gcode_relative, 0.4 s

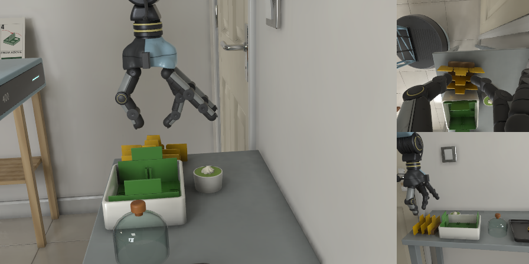R 486 -56 108, 0 0 -100, 100 -7 0, 41, tips 0 -37 176, 30 124 157, 0 28 178, -30 125 157. Camera 555 -986 384, 2 95 -32, 100 -4 -4

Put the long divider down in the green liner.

G91 G1 X-1.3 Y-1.4 Z-3.6 A0.0 B0.0 C0.0 S40.4
M100 (thumb) 0.0 2.4 -0.1
M100 (index) 0.0 -0.4 0.0
M100 (middle) 0.0 2.6 0.3
M100 (ring) 0.0 0.0 -1.0
